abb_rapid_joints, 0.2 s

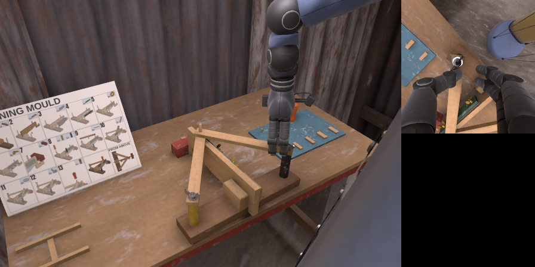R joints 104 59 -122 123 -72 1 22, 565 -366 987, -11 2 -99, -62 78 9, 26, tips 0 -23 176, 15 26 178, -15 25 178. Torso joints 836. Base. Camera 58 247 1593, 67 -45 -59, -58 -82 -3
MoveAbsJ [104.1,59.1,-122.1,122.7,-71.8,1.5,21.8], vmax, fine, tool0;
g_MoveTo 26.4;
Set_thumb [0.0,-23.5,175.8];
Set_index [15.2,25.6,177.7];
Set_middle [-15.2,25.2,177.8];
Set_torso [836.0];
Set_base [0.0,0.0,0.0];

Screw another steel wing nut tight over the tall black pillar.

MoveAbsJ [105.3,61.4,-123.5,122.2,-71.8,1.4,18.9], vmax, fine, tool0;
g_MoveTo 30.3;
Set_thumb [0.0,-26.7,176.7];
Set_index [15.2,26.2,177.6];
Set_middle [-15.2,24.6,177.5];
Set_base [0.1,0.0,0.0];
